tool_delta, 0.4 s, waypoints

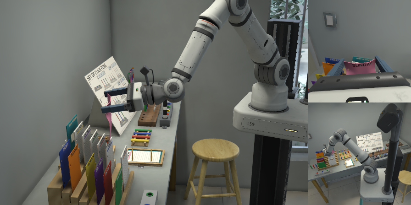R -157 427 1282, -99 17 2, -1 -21 98, 93. Base. Camera 1531, 0 32 95, 100 0 0

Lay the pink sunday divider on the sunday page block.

R413609452519492499499 B500500500
